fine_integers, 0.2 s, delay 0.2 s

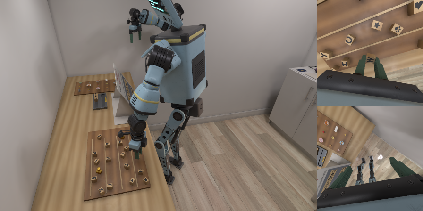R 480 -184 357, 0 0 -100, 0 -100 0, 110. L -92 646 54, -1 1 -100, 19 -98 -1, 24. Base. Camera -521 1237 849, 39 -73 -56, -87 -49 2
48037,-18402,35677,-31409,-15,-13,11000,-9187,64562,5382,-31209,-3065,86,2407,0,0,0

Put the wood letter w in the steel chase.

48042,-18458,35669,-31403,-14,-13,11000,-2601,62723,9474,-31287,-1423,74,1807,-7,0,0
